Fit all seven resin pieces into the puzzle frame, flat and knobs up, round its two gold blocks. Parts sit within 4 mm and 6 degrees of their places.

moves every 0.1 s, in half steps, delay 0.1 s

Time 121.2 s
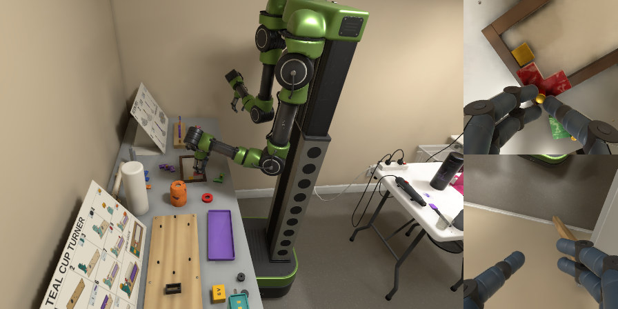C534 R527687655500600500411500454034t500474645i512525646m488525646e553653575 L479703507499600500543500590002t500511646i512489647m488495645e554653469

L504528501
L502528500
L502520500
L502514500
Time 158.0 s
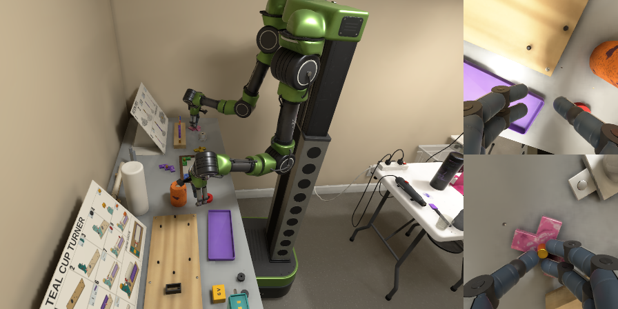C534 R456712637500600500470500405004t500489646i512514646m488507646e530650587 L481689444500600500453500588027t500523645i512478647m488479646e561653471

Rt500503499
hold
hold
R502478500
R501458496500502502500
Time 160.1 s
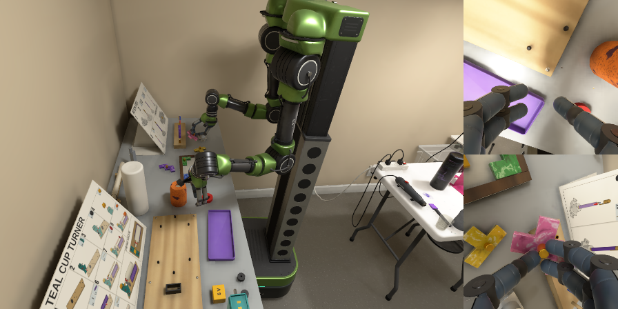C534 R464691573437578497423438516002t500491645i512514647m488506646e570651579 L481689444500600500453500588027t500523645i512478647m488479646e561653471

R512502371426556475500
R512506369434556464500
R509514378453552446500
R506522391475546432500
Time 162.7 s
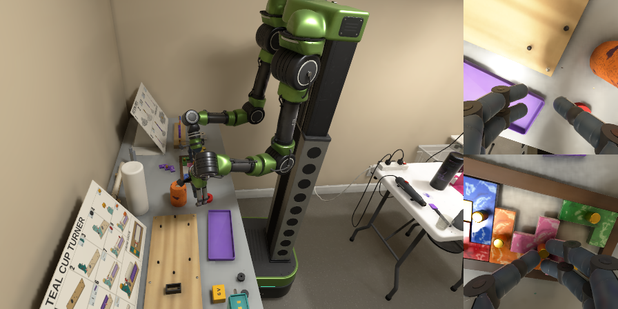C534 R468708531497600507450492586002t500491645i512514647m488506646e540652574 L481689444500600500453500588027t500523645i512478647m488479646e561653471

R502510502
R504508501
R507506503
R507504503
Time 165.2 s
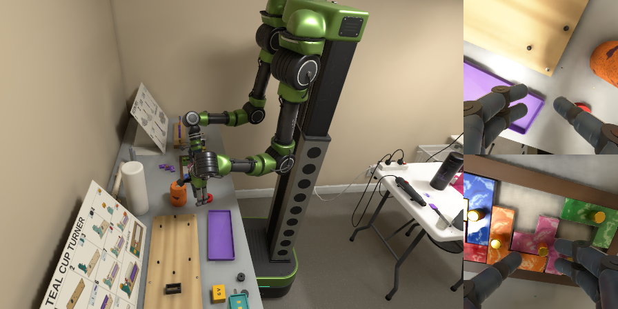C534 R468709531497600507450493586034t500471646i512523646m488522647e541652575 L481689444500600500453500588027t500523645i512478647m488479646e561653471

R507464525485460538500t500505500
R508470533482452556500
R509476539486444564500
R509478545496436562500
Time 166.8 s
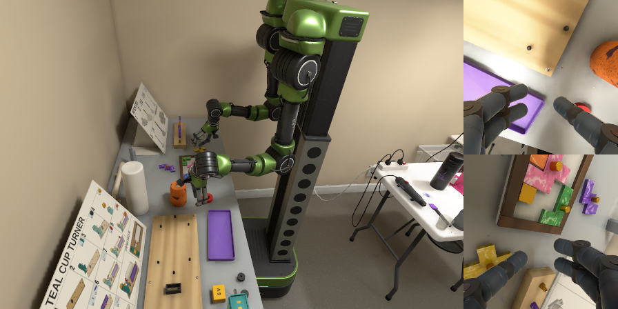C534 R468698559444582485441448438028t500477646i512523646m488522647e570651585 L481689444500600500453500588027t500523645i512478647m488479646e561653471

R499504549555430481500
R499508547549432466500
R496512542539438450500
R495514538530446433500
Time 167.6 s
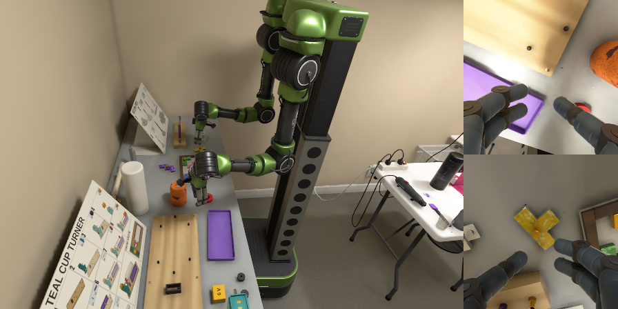C534 R468702574493600499499499400028t500477646i512523646m488522647e554653579 L481689444500600500453500588027t500523645i512478647m488479646e561653471

hold
hold
hold
R500500500
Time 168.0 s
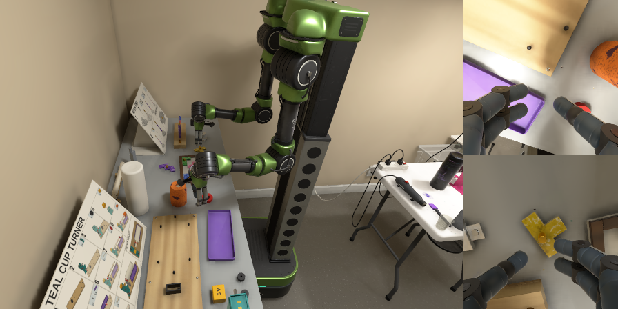C534 R468704575500600500505500400028t500477646i512523646m488522647e552653579 L481689444500600500453500588027t500523645i512478647m488479646e561653471

hold
R500502500t500504500i500496500m500496500
R504514499t500505500i500495500m500495500
R506526499t500505500m500495500
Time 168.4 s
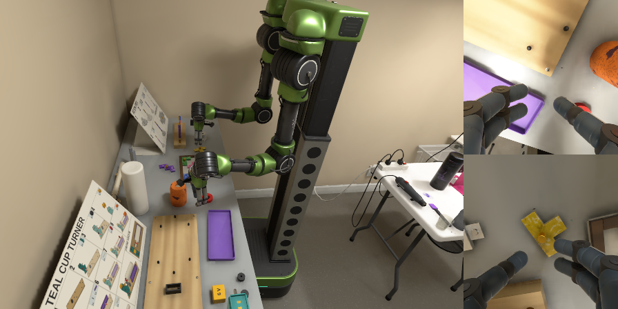C534 R468704575500600500505500400027t500478646i512522646m488521647e552653579 L481689444500600500453500588027t500523645i512478647m488479646e561653471

R506532499t500505500i500495500m500495500
R504532501t500505500i500495500m500495500
R504530501t500505500i500495500m500495500
R502526502t500505500i500495500m500495500
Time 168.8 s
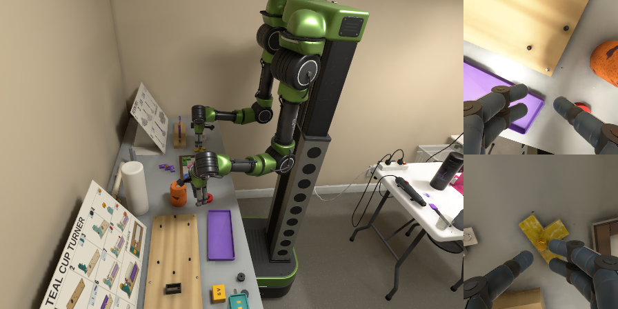C534 R468709575500600500505500400014t500484646i512516647m488515647e553653579 L481689444500600500453500588027t500523645i512478647m488479646e561653471

R502518500t500505500i500495500m500495500
R502508500t500505500i500495500m500495500
Rt500500499i500500499m500495500
Rt500499500m500495500
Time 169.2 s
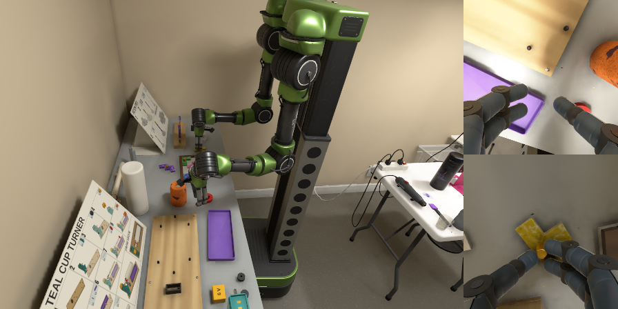C534 R469712575500600500505500400005t500489646i512512647m488509647e553653579 L481689444500600500453500588027t500523645i512478647m488479646e561653471

Rt500505498i500496499m500498499
Ri500495499
hold
hold
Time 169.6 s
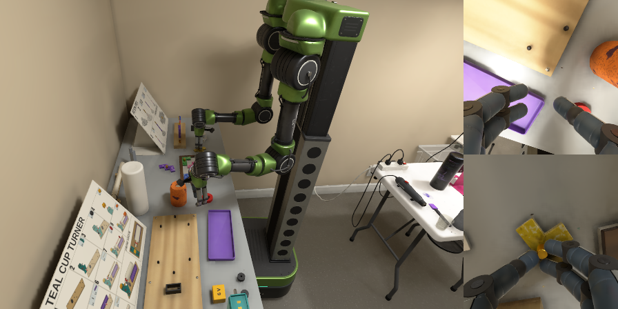C534 R469712575500600500505500400002t500490645i512512647m488505646e553653579 L481689444500600500453500588027t500523645i512478647m488479646e561653471

hold
R502480500
R502458498500498500500
R496440478500486500500
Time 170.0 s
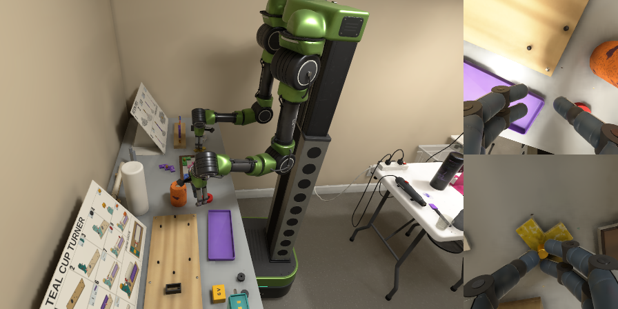C534 R469712575500600500505500400002t500490645i512512647m488506646e553653579 L481689444500600500453500588027t500523645i512478647m488479646e561653471

R489436455500470500500
R481442422500450500500t500502499
R474454397500434500500
R469468380498422500500
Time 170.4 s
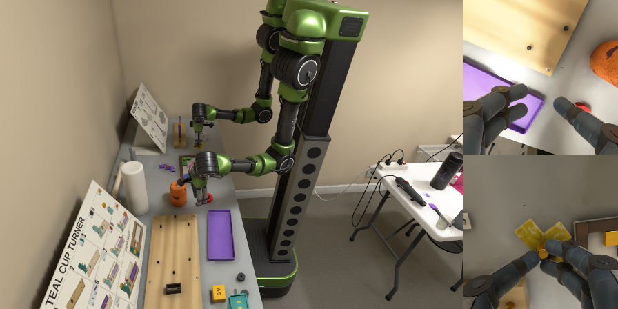C534 R467701568500600500520500402002t500490645i512513647m488506646e552653579 L481689444500600500453500588027t500523645i512478647m488479646e561653471

R468482376498416500500
R468492374498414500500
R470500373498414500500
R469512371498418500500
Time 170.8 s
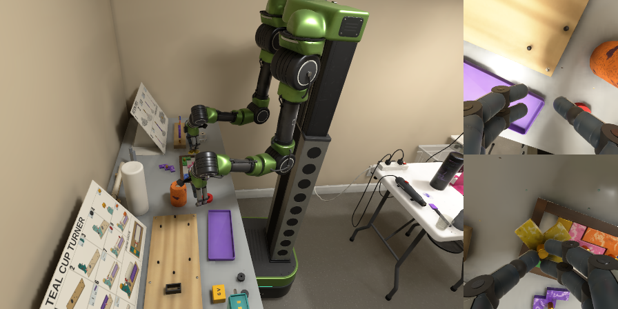C534 R461697547500600501564500423002t500490645i512512647m488506646e546653576 L481689444500600500453500588027t500523645i512478647m488479646e561653471

R470522377498426500500t500503499i500494498
R476530405498444502500
R484532436498462502500
R494524469
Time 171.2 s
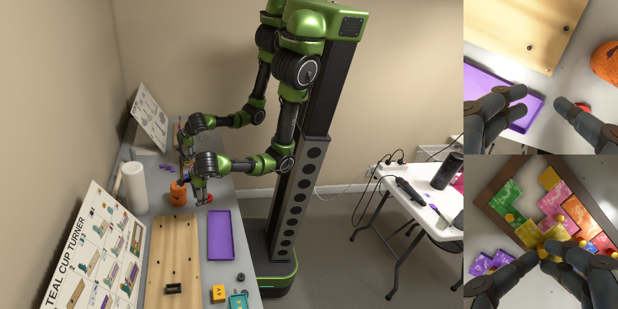C534 R456700525500600501591500459002t500490645i512512647m488506646e540652570 L481689444500600500453500588027t500523645i512478647m488479646e561653471

R498512488496492501500
hold
hold
hold
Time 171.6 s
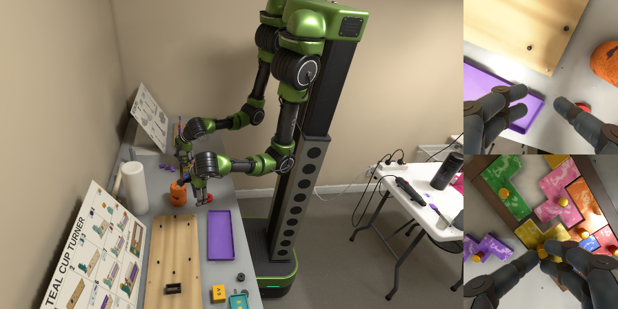C534 R455704521500600500594500467002t500490645i512512647m488506646e539652569 L481689444500600500453500588027t500523645i512478647m488479646e561653471

R500510502502504489500
R500520502503506481500
R498522502503506483500
R500518502
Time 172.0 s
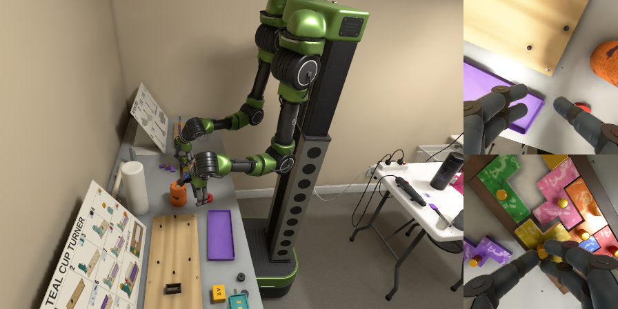C534 R455705521505600500594496465002t500490645i512512647m488506646e537651568 L481689444500600500453500588027t500523645i512478647m488479646e561653471

R501514504
R502512502
R502510502
R502510502
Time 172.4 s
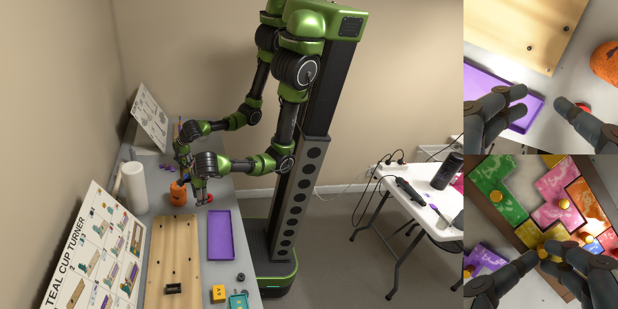C534 R455709521509600501593492464002t500490645i512512647m488506646e535651567 L481689444500600500453500588027t500523645i512478647m488479646e561653471

R502512500
R502512500
hold
hold
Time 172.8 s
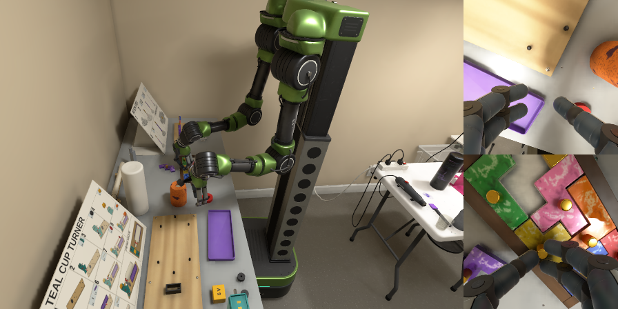C534 R455711521509600501593492464002t500490645i512512647m488506646e535651567 L481689444500600500453500588027t500523645i512478647m488479646e561653471

hold
R502498502
hold
hold
hold
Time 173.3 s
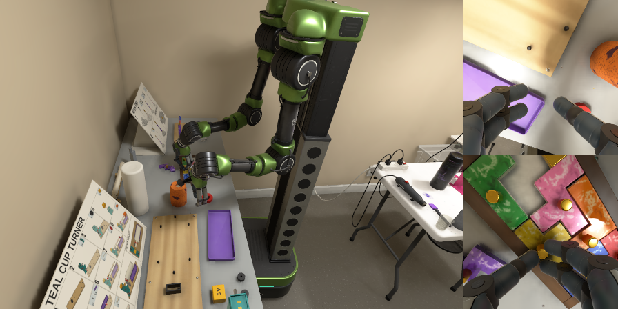C534 R455711521509600501593492464002t500490645i512512647m488506646e535651567 L481689444500600500453500588027t500523645i512478647m488479646e561653471

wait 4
Rt500502500i500496499
Rt500501500i500499500
Rt500499500i500501500m500501500
Rt500498500i500502500m500503500
Rt500496500i500504500m500504500
Rt500495499i500505499m500506500
Rt500487500i500510500m500513501
Rt500490500i500507500m500512501
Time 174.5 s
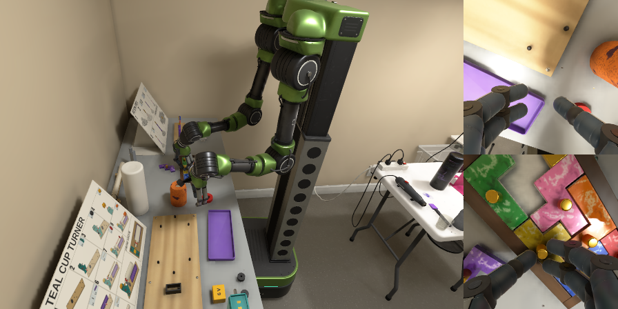C534 R455711521509600501593492464008t500487646i512515647m488508646e535651567 L481689444500600500453500588027t500523645i512478647m488479646e561653471

Rt500494500i500504500
Rt500498500
Rm500502500
R500500502
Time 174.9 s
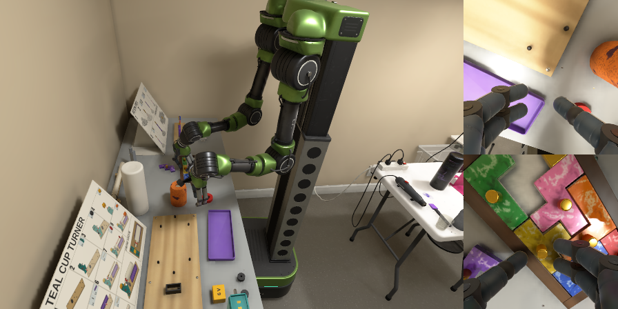C534 R455711521509600501593492464027t500477645i512522647m488521647e535651567 L481689444500600500453500588027t500523645i512478647m488479646e561653471

R500496502
R500480502
R498460500500506500500
R486446503500524502500
R471444506501546504500
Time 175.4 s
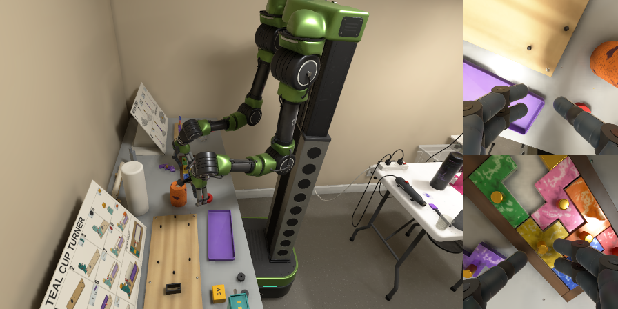C534 R455707521509600501592492462028t500477645i512522647m488522647e535651567 L481689444500600500453500588027t500523645i512478647m488479646e561653471

R455450511502568508500
R443460511502582510500
R437474512504590509500
R433488513503592507500
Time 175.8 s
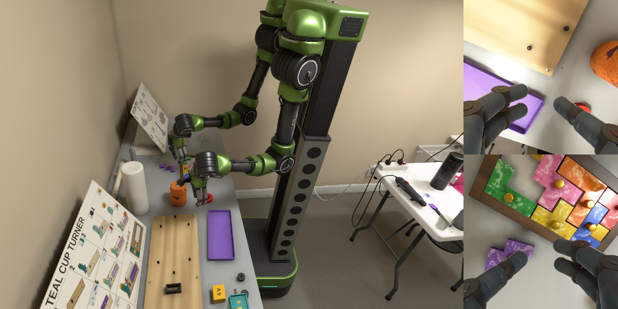C534 R446699523504600498569496428028t500477645i512522647m488522647e528649562 L481689444500600500453500588027t500523645i512478647m488479646e561653471

R431504513505592505500
R433518513503586504500
R445528512502570502500
R463530509500550500500 L502498502
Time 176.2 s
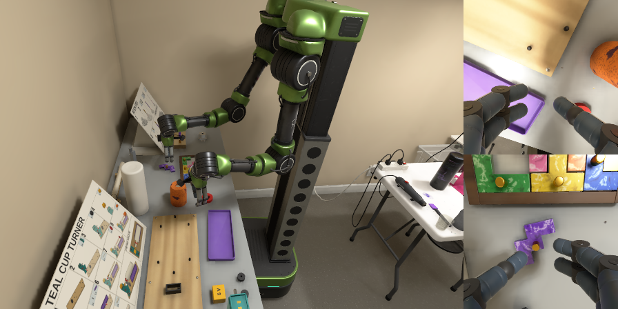C534 R434700524500600499522499402028t500477645i512522647m488522647e513642554 L481689444500600500453500588027t500523645i512478647m488479646e561653471

R481520506500528500500
hold
hold
hold
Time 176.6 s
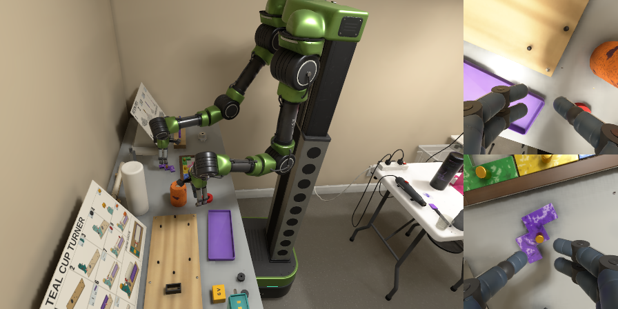C534 R430703525500600500505500400028t500477645i512522647m488522647e505636551 L481689444500600500453500588027t500523645i512478647m488479646e561653471

hold
R502498502500500500500
Rt500501500i500499500m500499500
R503508504t500505500i500494500m500495500
R505524505
R505534507t500505500i500494500m500495500
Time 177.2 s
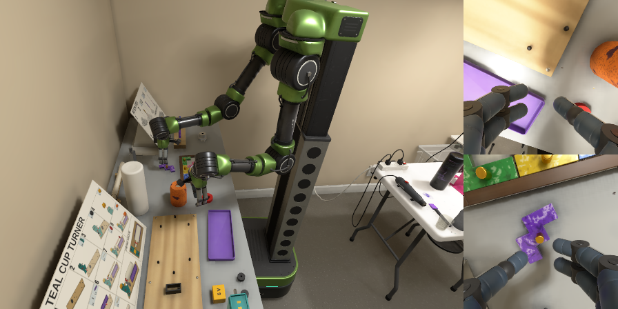C534 R430704525500600500505500400025t500478645i512521647m488520647e505636551 L481689444500600500453500588027t500523645i512478647m488479646e561653471

R505532505t500505500i500494500m500495500
R503528504t500505500i500494500m500495500
R502526502t500505500i500494500m500495500
R502520502t500505500i500494500m500495500
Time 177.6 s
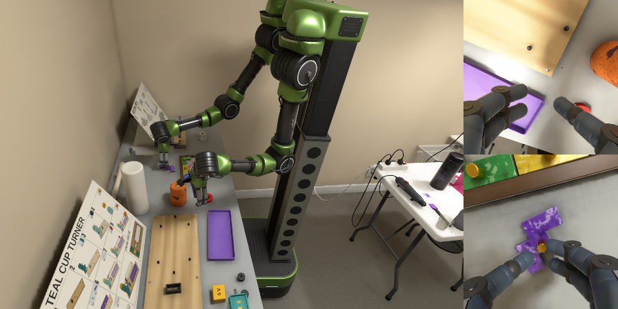C534 R431710526500600500505500400012t500485645i512513647m488514647e504636551 L481689444500600500453500588027t500523645i512478647m488479646e561653471

R502512502t500505500i500499500m500495500
Rt500499500m500495500
Rt500499500m500495500
Rt500502499i500497499m500499499
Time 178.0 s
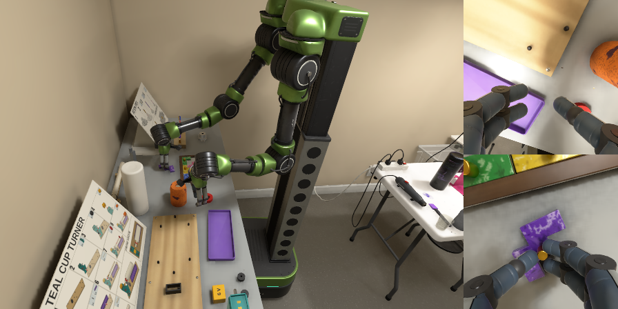C534 R431712526500600500505500400004t500488646i512511647m488509647e504636551 L481689444500600500453500588027t500523645i512478647m488479646e561653471

Rt500505499i500495499m500499499
hold
Rt500504499
Ri500496498
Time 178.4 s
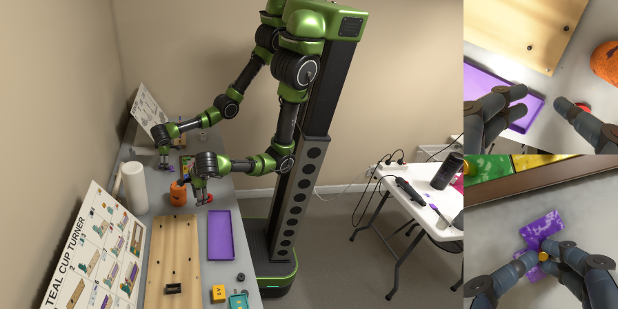C534 R431713526500600500505500400002t500489646i512510647m488507646e504636551 L481689444500600500453500588027t500523645i512478647m488479646e561653471

hold
hold
hold
R502496502
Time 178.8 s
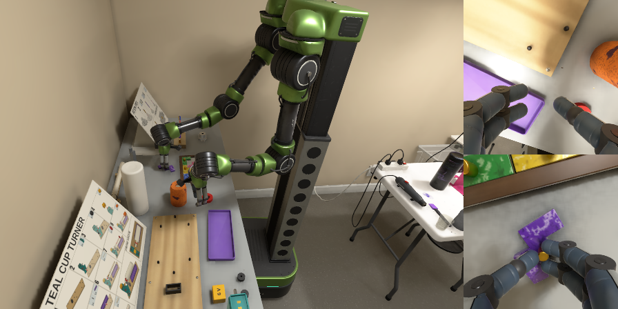C534 R431713526500600500505500400002t500490646i512510647m488507646e504636551 L481689444500600500453500588027t500523645i512478647m488479646e561653471

hold
hold
hold
R502478502
R505458503500496500500
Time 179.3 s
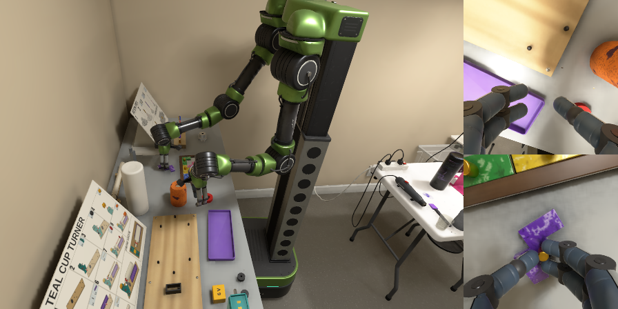C534 R431712526500600500505500400001t500490645i512510647m488507646e504636551 L481689444500600500453500588027t500523645i512478647m488479646e561653471

R520438510500478500500
R543434520500454500500
R567440532500428500500
R585454541500412500500
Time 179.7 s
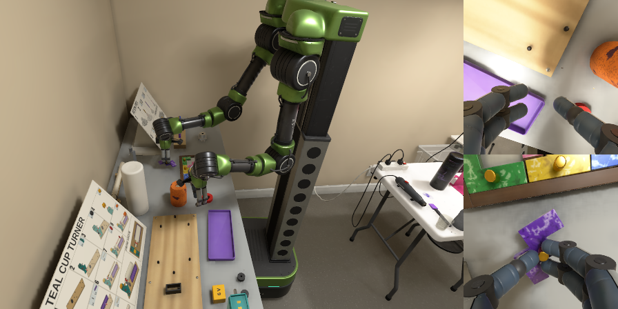C534 R433703527500600500517500401001t500490645i512510647m488507646e510640554 L481689444500600500453500588027t500523645i512478647m488479646e561653471

R592472546500402502500
R595488547500400502500
R597506549502398502500
R595518547502402500500
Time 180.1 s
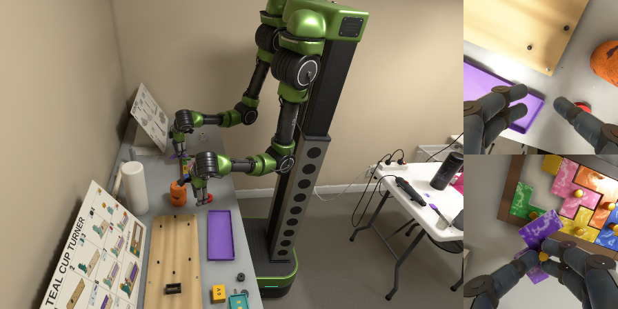C534 R448697534500600499566500425001t500490645i512510647m488507646e533650567 L481689444500600500453500588027t500523645i512478647m488479646e561653471

R579530540500422500500
R556534528498444500500
R531526514498470502500
R513514506
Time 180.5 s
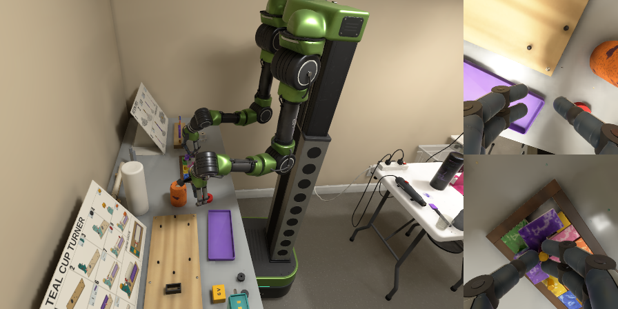C534 R462702542500600500594500467001t500490645i512510647m488507646e552653579 L481689444500600500453500588027t500523645i512478647m488479646e561653471

R504504501500496500500
hold
R502498502500500500500
R502500502
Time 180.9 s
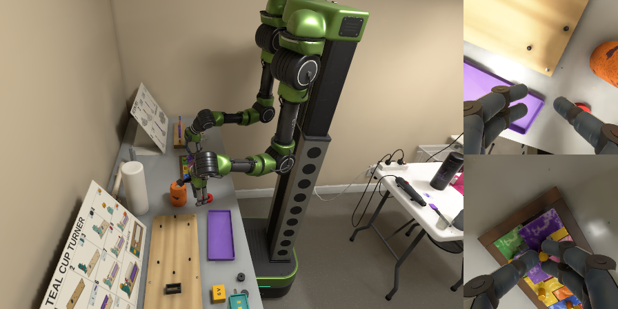C534 R463704542500600500596500473001t500490645i512510647m488507646e555653581 L481689444500600500453500588027t500523645i512478647m488479646e561653471

R502508502502502502500
R503518504
R502520502
R502518502502500500500
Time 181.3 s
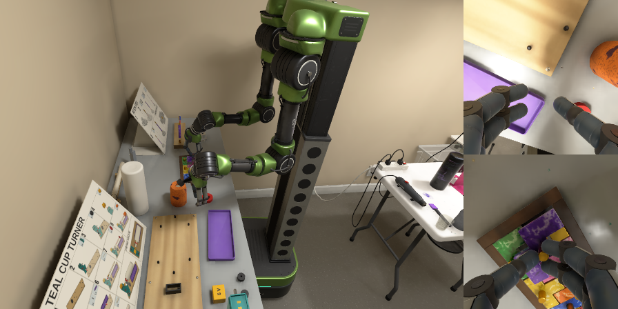C534 R464705542499600501596501472001t500490645i512510647m488507646e555653581 L481689444500600500453500588027t500523645i512478647m488479646e561653471

R502512500
R502510500
R502510502
R502512502
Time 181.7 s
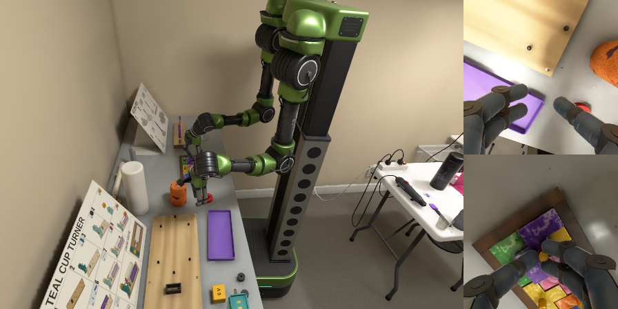C534 R464708542500600502596501472001t500490645i512510647m488507646e555653581 L481689444500600500453500588027t500523645i512478647m488479646e561653471

R500508502
R500506500
R500504500
R500504500
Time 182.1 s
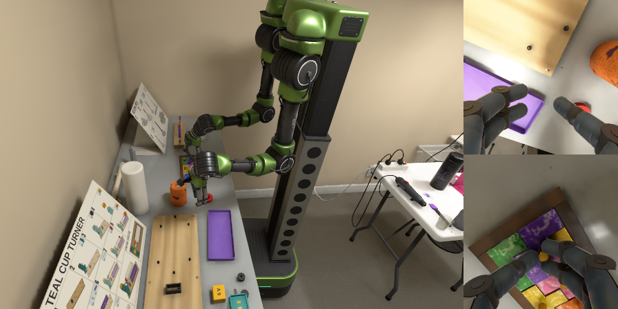C534 R463710543500600502596501472001t500490645i512510647m488507646e555653581 L481689444500600500453500588027t500523645i512478647m488479646e561653471

hold
hold
R502500502
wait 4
R502502500
hold
hold
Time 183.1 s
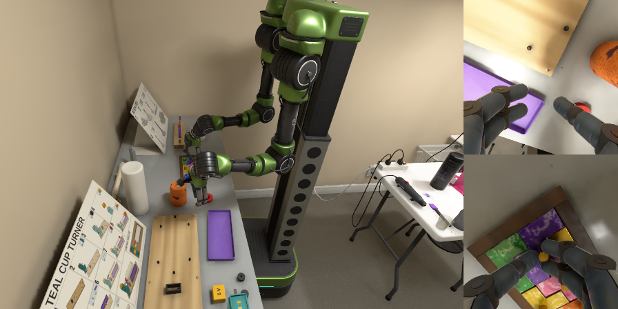C534 R463711542500600502596501472001t500490645i512510647m488507646e555653581 L481689444500600500453500588027t500523645i512478647m488479646e561653471

hold
Rt500501500i500498500
Rt500499500i500500501
Rt500498500i500502500m500502500
Rt500497500i500503500m500503500
Rt500496500i500504499m500505500
Rt500492500i500509500m500509501
Rt500487500i500513500m500512501
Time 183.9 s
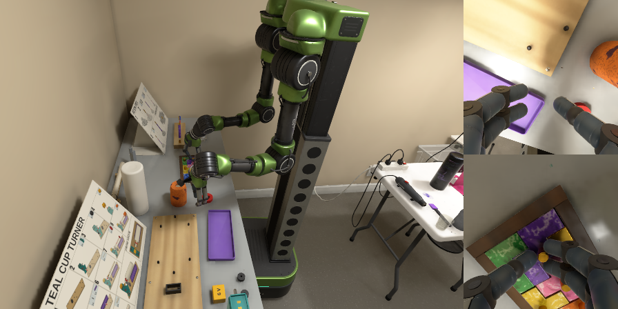C534 R463711542500600502596501472008t500486645i512513647m488510646e554653581 L481689444500600500453500588027t500523645i512478647m488479646e561653471

Rt500487500i500509500
Rt500490500i500504500m500508500
Rt500498500m500506500
R502498502t500503500m500505500
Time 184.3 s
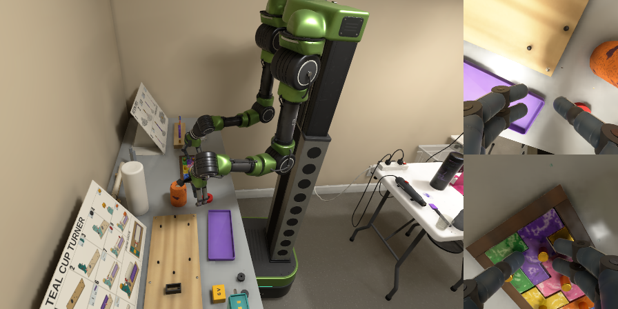C534 R463711542500600502596501472031t500473645i512522647m488520646e554653581 L481689444500600500453500588027t500523645i512478647m488479646e561653471

hold
R502486502m500501500
R502468502m500499500
R504448501m500498500
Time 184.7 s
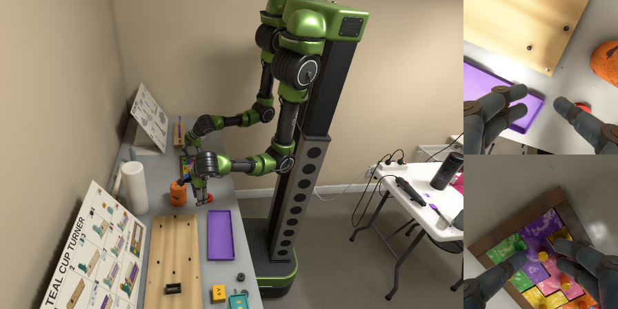C534 R463710542500600502596501472030t500476645i512522647m488524646e555653581 L481689444500600500453500588027t500523645i512478647m488479646e561653471

R509434504500502500500
R516420509498502500500
R523406516498504498500
R535402522498504498500
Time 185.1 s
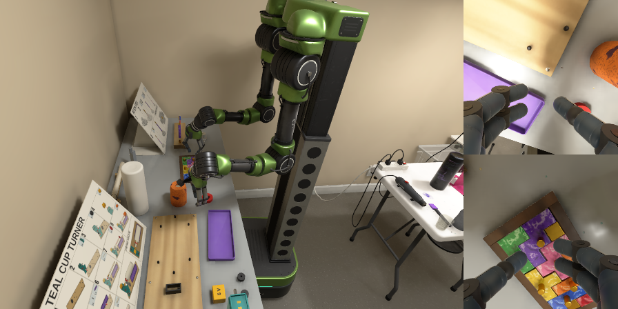C534 R464700543499600501596501471029t500476645i512522647m488522646e555653581 L481689444500600500453500588027t500523645i512478647m488479646e561653471

R548404529
R553426533500502500500
R551456531500502500500
R537482523
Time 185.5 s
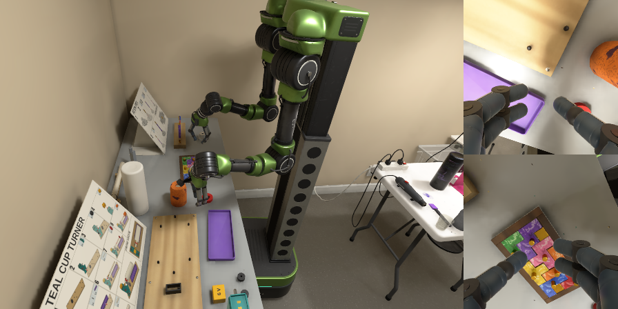C534 R473682548499600500595501469028t500477645i512522647m488522646e560652584 L481689444500600500453500588027t500523645i512478647m488479646e561653471

R521494514
hold
hold
hold
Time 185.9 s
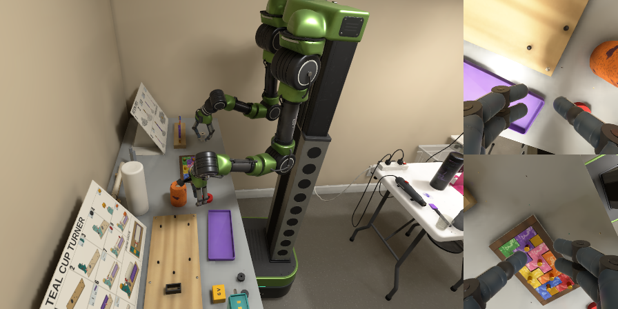C534 R476681551500600500595500469028t500477645i512522647m488522646e564652586 L481689444500600500453500588027t500523645i512478647m488479646e561653471

hold
hold
hold
hold
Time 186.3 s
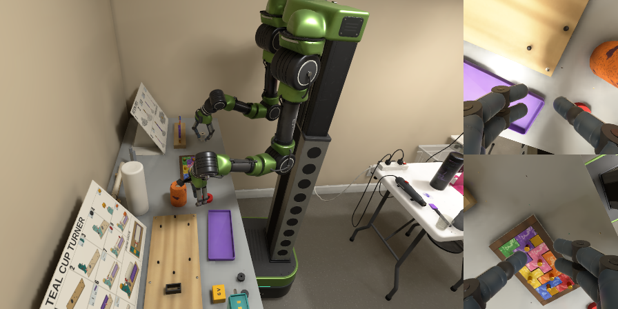C534 R476681551500600500595500469028t500477645i512522647m488522646e564652586 L481689444500600500453500588027t500523645i512478647m488479646e561653471

hold
hold
hold
hold
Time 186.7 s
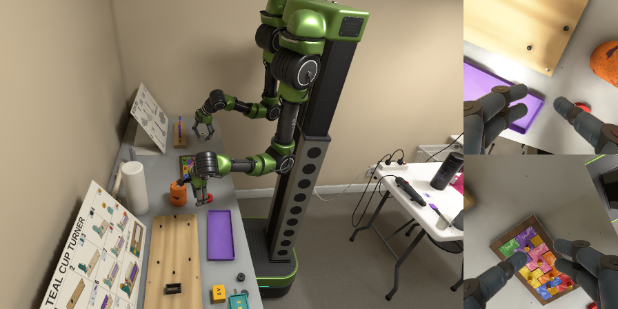C534 R476681551500600500595500469028t500477645i512522647m488522646e564652586 L481689444500600500453500588027t500523645i512478647m488479646e561653471

done
